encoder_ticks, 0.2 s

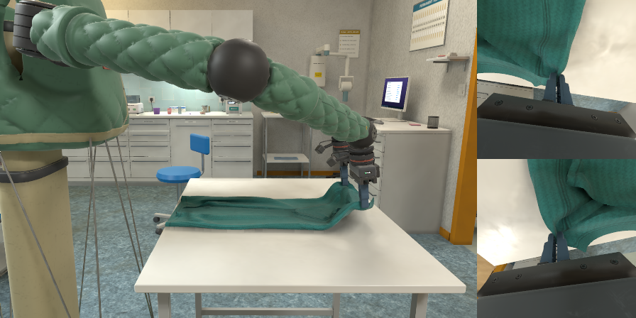R joints 79 30 -101 76 78 -67 52, 934 -161 887, 12 -1 -99, 4 100 0, 4. L joints 80 23 -103 71 80 -66 50, 945 76 887, 13 -1 -99, 5 100 0, 4. Torso joints 808. Base. Camera 561 -1174 1228, 0 98 -20, 100 0 0
2950,2390,902,2909,2938,1282,2640,4,2963,2307,880,2861,2959,1294,2615,4,808,0,0,2048

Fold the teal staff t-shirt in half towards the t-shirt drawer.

2973,2422,896,2988,2904,1281,2696,0,2987,2342,871,2945,2928,1300,2673,6,806,0,0,2048
